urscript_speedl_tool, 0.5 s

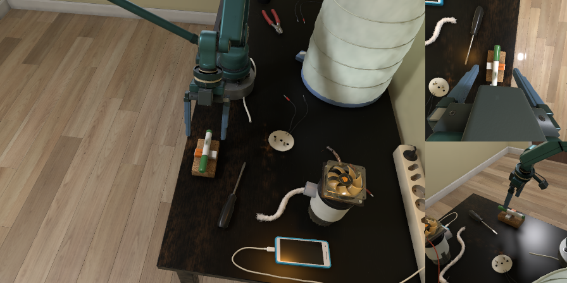R -22 647 493, -5 93 -36, -99 0 15, 80. Camera 1519, -1 81 58, 100 1 0

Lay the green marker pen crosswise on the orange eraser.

speedl(in_tool([0.002, -0.001, -0.015, 0.00, 0.00, 0.00]), a=5)
rq_move(0)
